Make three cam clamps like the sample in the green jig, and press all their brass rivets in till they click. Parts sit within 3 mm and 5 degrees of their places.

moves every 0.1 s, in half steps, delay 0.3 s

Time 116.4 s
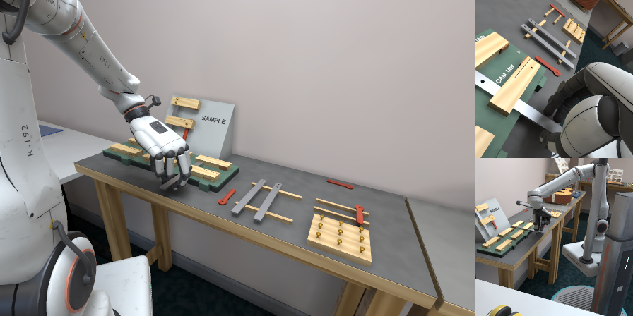C525 R455589396499600500590500456024t521544676i534590678m509589678r486558590l469556582e436482313

hold
Rt500504500i500496500m500495500
Rt501500500i500501500m499500500
Rt501507498i500498499m500497498r500501498l501500499
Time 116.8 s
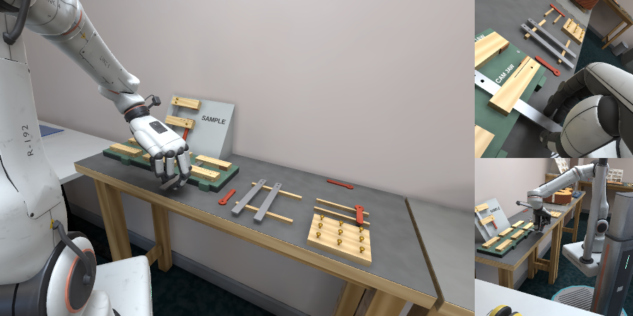C525 R455589396499600499590500456021t521545676i534588678m509587678r486557593l470556584e436482313

Rt502514496i499495498m499494497r500500496l501501496
Rt502518494i499492497m500492496r500500496
Ri499493498r500500496l501501496
R502500501t501516495i499493498m500491497r500500496l501501497
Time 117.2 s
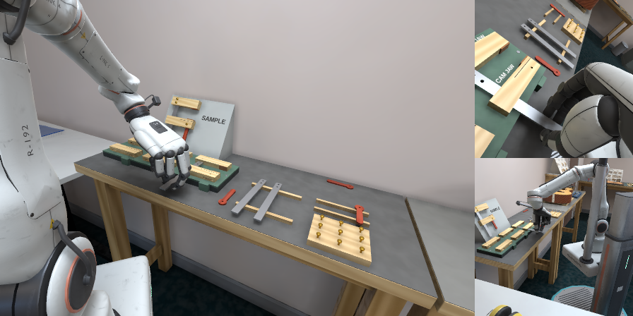C525 R455589396499600499590500456017t521547676i534586677m509585677r486557593l470555584e436482313

R506500507r500500496l501501497
R510498514r500501496l500501497
R514498521r500501496l500501497
R514500523
